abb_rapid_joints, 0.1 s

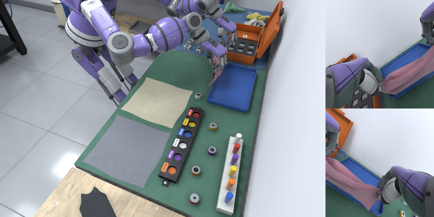R joints 86 34 -64 95 32 -74 55, 622 -115 141, 11 0 -99, 99 0 11, 0, tips 16 41 122, 21 55 124, 4 57 124, -12 53 122. L joints 70 15 -36 92 13 -85 35, 623 83 139, 11 0 -99, -99 0 -11, 2, tips 16 -40 122, 21 -57 124, 4 -58 125, -13 -54 122. Torso joints 437. Base. Camera 726 -945 731, -27 63 -73, 92 39 0
T_ROB_R: MoveAbsJ [86.4,33.9,-63.7,94.8,32.1,-74.2,55.3], vmax, fine, tool0;
T_ROB_R: g_MoveTo 0.3;
T_ROB_R: Set_thumb [15.8,40.9,122.4];
T_ROB_R: Set_index [21.0,55.2,124.4];
T_ROB_R: Set_middle [4.0,57.0,124.3];
T_ROB_R: Set_ring [-12.4,52.7,121.8];
T_ROB_L: MoveAbsJ [69.8,14.8,-36.0,92.4,13.0,-85.0,35.3], vmax, fine, tool0;
T_ROB_L: g_MoveTo 1.6;
T_ROB_L: Set_thumb [15.7,-40.5,122.4];
T_ROB_L: Set_index [21.1,-56.6,124.3];
T_ROB_L: Set_middle [4.3,-57.7,124.5];
T_ROB_L: Set_ring [-12.6,-53.7,121.6];
Set_torso [437.2];
Set_base [0.0,0.0,0.0];

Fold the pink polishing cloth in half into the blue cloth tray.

T_ROB_R: MoveAbsJ [86.4,33.8,-63.7,94.4,32.2,-74.0,55.1], vmax, fine, tool0;
T_ROB_R: Set_thumb [16.1,46.2,120.9];
T_ROB_R: Set_index [21.0,51.8,123.2];
T_ROB_R: Set_middle [4.1,55.6,123.7];
T_ROB_R: Set_ring [-12.4,53.3,121.7];
T_ROB_L: MoveAbsJ [69.9,14.7,-36.0,91.9,13.1,-84.8,35.3], vmax, fine, tool0;
T_ROB_L: g_MoveTo 0.0;
T_ROB_L: Set_thumb [16.5,-46.4,120.0];
T_ROB_L: Set_index [20.8,-53.0,123.6];
T_ROB_L: Set_middle [4.4,-55.6,123.7];
T_ROB_L: Set_ring [-12.6,-53.6,121.6];
Set_base [-2.7,2.1,0.0];
